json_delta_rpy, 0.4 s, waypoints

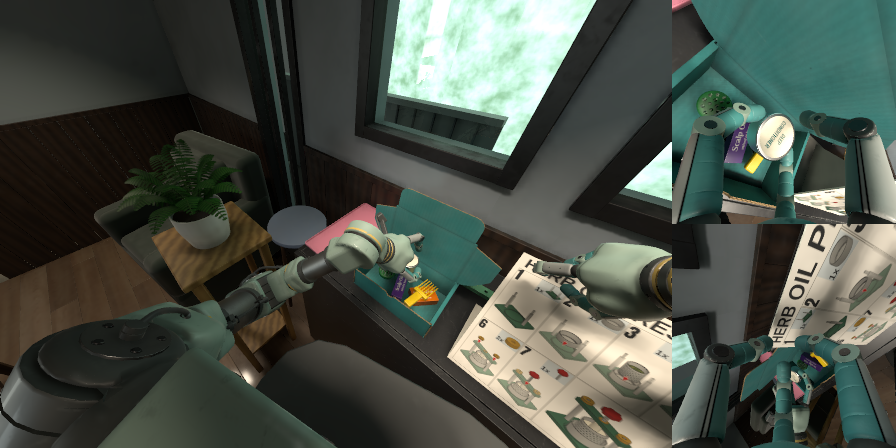R 468 -199 290, 64 9 -77, -73 40 -55, 30, tips 0 -23 147, 20 11 146, -20 11 146. L 530 35 138, 65 -40 -65, 55 -33 76, 50, tips 0 28 144, 32 -14 146, -33 -15 146. Base. Head 27 42. Camera 100 37 608, 65 34 -68, 46 -89 0

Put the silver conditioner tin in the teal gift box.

{"right": {"position": {"x": 0.0, "y": -0.3, "z": -0.1}, "thumb": {"thumb_x": 0.0, "thumb_y": 0.4, "thumb_z": -0.2}, "index": {"index_x": -0.3, "index_y": 0.7, "index_z": -0.1}, "middle": {"middle_x": 0.0, "middle_y": 0.1, "middle_z": -0.1}}, "left": {"position": {"x": 1.9, "y": 0.4, "z": -32.3}, "grip": 0.25, "thumb": {"thumb_x": 0.0, "thumb_y": -0.4, "thumb_z": -0.2}, "index": {"index_x": -10.9, "index_y": 2.2, "index_z": -2.8}, "middle": {"middle_x": 11.0, "middle_y": 2.4, "middle_z": -2.7}}}
